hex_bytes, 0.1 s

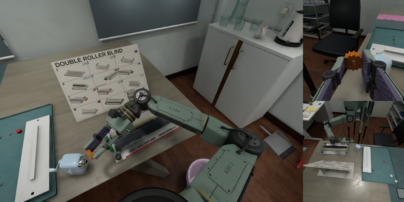R -192 465 234, -65 28 -71, -74 0 67, 28. Base. Head 2 45. Camera 1347, 0 70 71, 100 0 0

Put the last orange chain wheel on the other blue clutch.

800800800800800800FF688A7EE7C7800800
